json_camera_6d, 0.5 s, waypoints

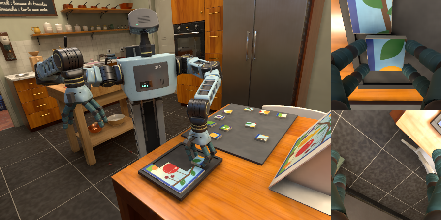R -283 44 688, 9 93 37, 99 -6 -10, 112, tips 19 -66 131, 19 66 131, -19 66 131, -19 -66 131. L 140 197 785, 9 93 36, -72 -19 67, 45, tips 19 31 130, 19 -30 131, -19 -31 131, -19 30 131. Base. Camera 526, -9 -93 -36
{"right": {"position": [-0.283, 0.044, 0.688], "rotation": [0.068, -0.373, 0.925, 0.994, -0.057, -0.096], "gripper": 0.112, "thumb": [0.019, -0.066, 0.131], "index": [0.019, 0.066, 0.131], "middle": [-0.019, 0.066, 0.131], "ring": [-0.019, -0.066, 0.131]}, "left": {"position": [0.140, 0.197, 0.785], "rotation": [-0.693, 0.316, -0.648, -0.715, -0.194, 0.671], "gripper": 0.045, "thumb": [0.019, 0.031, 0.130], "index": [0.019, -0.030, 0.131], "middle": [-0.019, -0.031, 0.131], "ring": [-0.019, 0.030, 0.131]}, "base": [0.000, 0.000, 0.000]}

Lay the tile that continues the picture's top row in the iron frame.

{"right": {"position": [-0.283, 0.044, 0.688], "rotation": [0.068, -0.374, 0.925, 0.994, -0.056, -0.096], "gripper": 0.112, "thumb": [0.019, -0.066, 0.131], "index": [0.019, 0.066, 0.131], "middle": [-0.019, 0.066, 0.131], "ring": [-0.019, -0.066, 0.131]}, "left": {"position": [0.140, 0.209, 0.788], "rotation": [-0.692, 0.315, -0.650, -0.714, -0.163, 0.681], "gripper": 0.044, "thumb": [0.019, 0.032, 0.130], "index": [0.019, -0.032, 0.131], "middle": [-0.019, -0.032, 0.131], "ring": [-0.019, 0.032, 0.131]}, "base": [0.000, 0.000, 0.000]}
